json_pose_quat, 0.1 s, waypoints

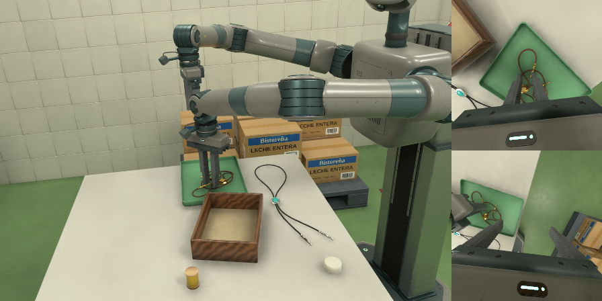R 659 -228 185, 0 0 -100, 0 -100 0, 128. L 662 -20 26, 0 0 -100, 65 -76 -1, 26. Camera 882 1046 651, -22 -87 -43, -96 27 -5
{"right": {"position": [0.659, -0.228, 0.185], "rotation": [0.000, 1.000, 0.000, -0.001], "gripper": 0.128}, "left": {"position": [0.662, -0.020, 0.026], "rotation": [0.002, -0.939, -0.345, 0.001], "gripper": 0.026}}

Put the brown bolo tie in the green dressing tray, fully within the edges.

{"right": {"rotation": [0.001, 1.000, -0.001, -0.001]}, "left": {"position": [0.662, -0.020, 0.027], "rotation": [0.003, -0.938, -0.345, 0.001]}}
